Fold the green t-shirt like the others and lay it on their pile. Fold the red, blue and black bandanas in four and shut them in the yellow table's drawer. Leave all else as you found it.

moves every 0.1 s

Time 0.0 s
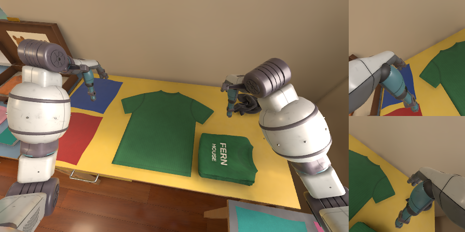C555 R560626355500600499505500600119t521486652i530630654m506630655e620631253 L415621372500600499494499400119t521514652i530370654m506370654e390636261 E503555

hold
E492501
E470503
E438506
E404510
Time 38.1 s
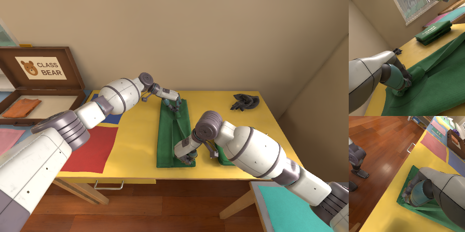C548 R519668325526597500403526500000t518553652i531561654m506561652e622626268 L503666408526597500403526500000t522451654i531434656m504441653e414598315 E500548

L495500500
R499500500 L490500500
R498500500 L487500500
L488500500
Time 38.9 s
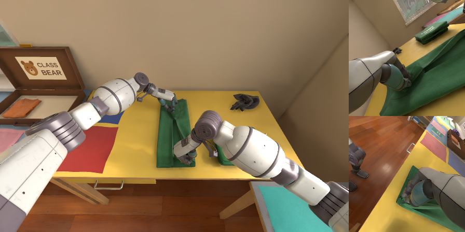C548 R519668325526597500403526500000t518553652i531561654m506561652e622626269 L497666408526597500403526500000t521450654i531435656m504441653e411598313 E500548

hold
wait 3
R498500500t507529487i498479490m501493497 L498499500t505465484i497527488m502508496
R497499500t505516493i499493496m500501499 L497498500t503478490i498515493m501499498e497496501
R497498500t504493500i500510500m500509501 L496497500t501502497i499495498m501486500e495495502
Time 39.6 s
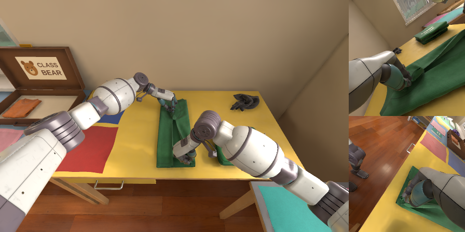C548 R518668325526597500403526500000t519554651i530563654m506563653e621626269 L496666408526597500403526500000t521450653i531433656m504438653e411598313 E500548

R497498500t503479502i500519501m499524503 L496497501t500517499i499483499m501477501
R497498499t502475502i500519501m500520502 L496498500t501520500i499480500m501480501
R497497500t501484501i499514500 L496498500t500517501i500485500
R498498500t500495500 L496498500t500506501i500496500
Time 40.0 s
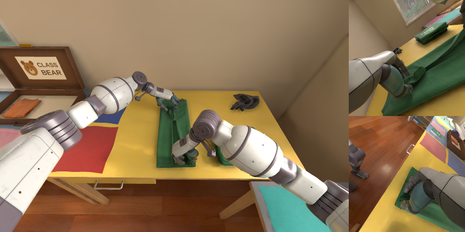C548 R517667325526597500403526500031t521531653i530583655m506584654e621626270 L494665408526597500403526500033t521469653i530414655m506416654e409596313 E500548

R497498500 L497498499m500499501
R497498500i500501500 L497497500
R497498501 L496497500
R497498500 L496498500
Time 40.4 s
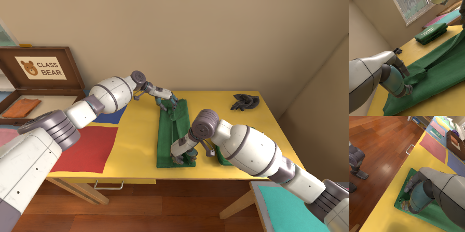C548 R516666325526597500403526500032t521531653i530584654m506584654e620627270 L493664408526597500403526500033t521469653i530416655m506415655e408596313 E500548

R497498500 L497498500
L498499500
hold
hold
hold
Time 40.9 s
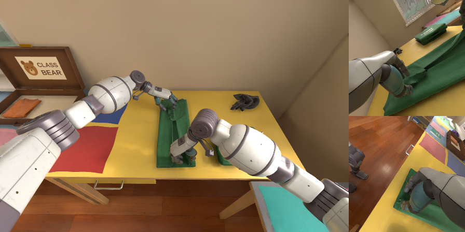C548 R515666325526597500403526500032t521531653i530584654m506584654e619627271 L492663408526597500403526500033t521469653i530416655m506415655e407596313 E500548

R508495500500500508500 L509496499500500508500
R515491500500500516500 L517493498500500516500
R521493500500500520500 L523492497500501520500
R519499499500500520500 L520499495500500520500
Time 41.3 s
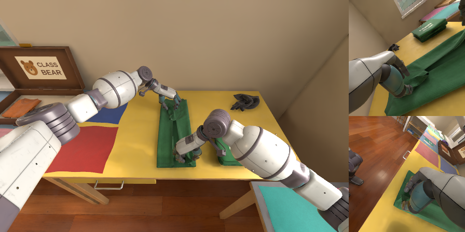C548 R519663325510600500400510500032t521531653i530584654m506584654e628625263 L496662408509600500400509500033t521469653i530416655m506415655e410590317 E500548

R514505499500500519500 L514507496500500519500
R508507500500500517500 L506510498500500517500e517482513
R496508500500500511500 L493510499500500511500
R486506501 L481506500
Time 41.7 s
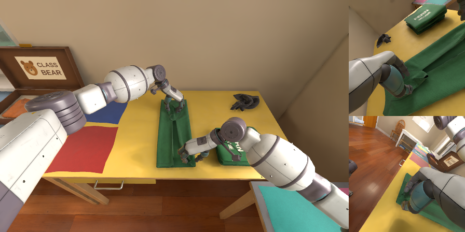C548 R521665325487599500401487500032t521531653i530584654m506584654e633625252 L498665406486599500401486500033t521469653i530416655m506415655e415583322 E500548

R477504500 L473504500
R475502500 L471502500
R476501500 L472501500
R477500500 L474500500e484497494
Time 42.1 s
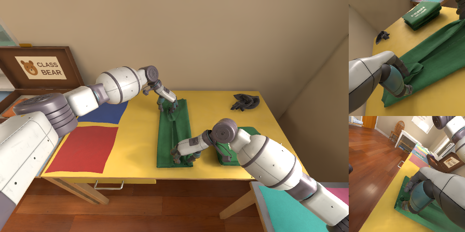C548 R512666325487599500401487500032t521531653i530584654m506584654e628629255 L487666406486599500401486500033t521469653i530416655m506415655e409584319 E500548

R479500500 L474500500e485496495
R480499501 L473499501
R484497502500504498500 L472497502500497497500
R487491505500507495500 L474493504500493494500
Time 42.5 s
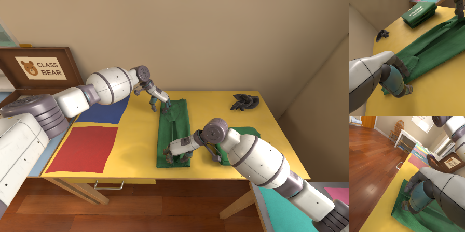C548 R504666325488599500401488501032t521531653i530584654m506584654e622632258 L477666407487599500401487499033t521469653i530416655m506415655e402583316 E500548

R491484507500509493500 L476487506500491493500
R493479510500509493500 L482483507501491493500
R495476512500508494500 L486480509501492494500
R497478512499507495500 L488482508500493494500
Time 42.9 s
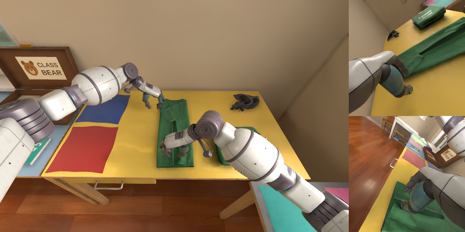C548 R501659329497600500401497513032t521531653i530584654m506584654e618632265 L469659410497600500401497486033t521469653i530416655m506415655e394583312 E500548

R499486508 L493489506
R499494503500502498500 L497496503
hold
hold
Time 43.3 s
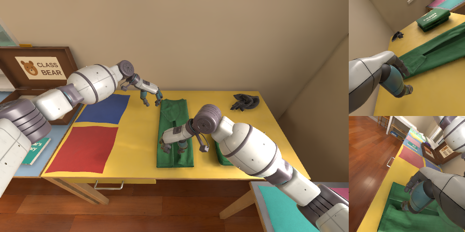C548 R501655331500600500402500518032t521531653i530584654m506584654e616631268 L467656411500600500401500483033t521469653i530416655m506415655e392583312 E500548

hold
hold
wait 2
R500500499
hold
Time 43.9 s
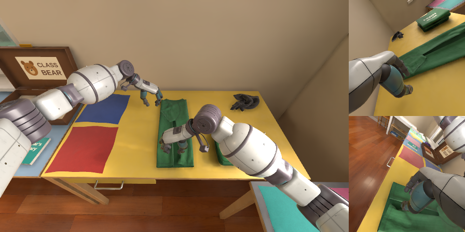C548 R501655331500600500402500518032t521531653i530584654m506584654e616631268 L467656411500600500401500483033t521469653i530416655m506415655e392583312 E500548

hold
hold
R510493518500506500500t500499500i500501500m500501500 L498494504500494500500t500501500i500499500m500499500e494493500
R520486536500512500500 L496487509500489500500
R526482547500516500500 L494483512500486500500
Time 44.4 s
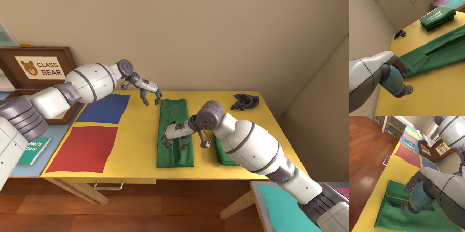C548 R505652337500600500403500525033t521531653i530585654m506585654e617630270 L466654413500600500403500476034t521469653i530415655m506415655e391580312 E500548

R525484548500516501500 L496486512500486500500
R523486549500516500500 L496489512500486500500
R522488550500517500500 L498489512500486500500
R519490551501517500500 L499492512500486500500
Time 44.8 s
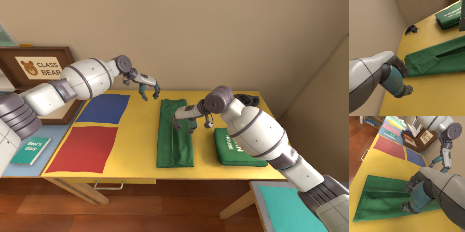C548 R514647357500600499411500546034t521531653i530585654m506585654e616626275 L465649417500600499410500457034t521469653i530415655m506414655e388577311 E500548

R516492552501518500500 L499493512501485500500
R512493554501518499500 L500495512501485500500e496491501
R508496554501518499500 L500496512501485500500e498490502
R504499555501516499500 L501499512500486500500
